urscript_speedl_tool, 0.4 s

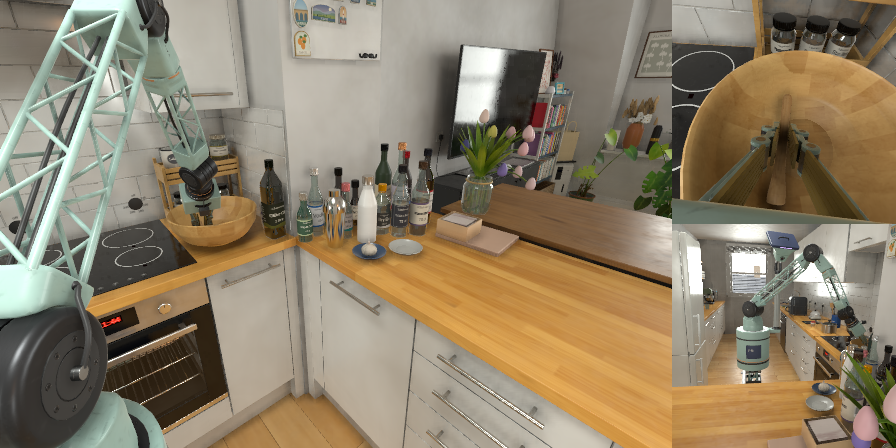R -532 513 1187, -31 78 55, 87 -1 50, 16. Camera 1493, -1 40 92, 100 1 0

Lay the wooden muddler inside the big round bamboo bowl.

speedl(in_tool([0.000, 0.019, 0.000, 0.00, 0.00, 0.01]), a=5)
rq_move(173)
